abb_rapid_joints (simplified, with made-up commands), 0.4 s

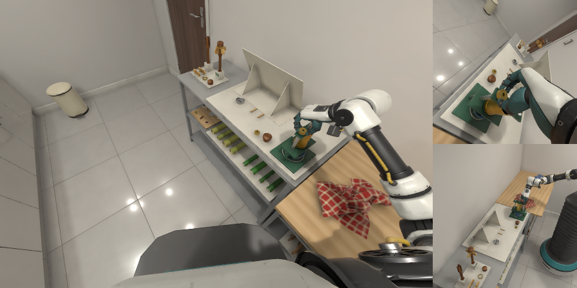R joints 9 57 115 63 -73 -18, 465 -388 227, 11 -14 -98, 81 59 1, 21, tips 15 29 124, 24 64 126, 6 65 125, -10 43 56, -22 42 51. Torso joints 410. Base. Camera 68 -12 705, 60 -6 -79, -10 -99 0
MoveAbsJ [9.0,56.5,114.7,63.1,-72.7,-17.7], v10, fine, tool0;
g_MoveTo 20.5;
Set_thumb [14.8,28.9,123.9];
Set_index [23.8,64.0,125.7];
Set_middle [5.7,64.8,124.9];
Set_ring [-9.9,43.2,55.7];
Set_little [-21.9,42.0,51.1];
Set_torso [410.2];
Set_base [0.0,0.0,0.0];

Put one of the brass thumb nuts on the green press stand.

MoveAbsJ [9.5,55.3,114.4,62.0,-73.6,-18.2], v20, fine, tool0;
g_MoveTo 21.7;
Set_thumb [14.6,26.7,124.0];
Set_index [23.6,66.5,125.8];
Set_middle [5.8,67.0,125.2];
Set_ring [-9.9,43.4,55.3];
Set_little [-21.5,42.0,51.2];
Set_base [-0.2,-0.2,0.0];
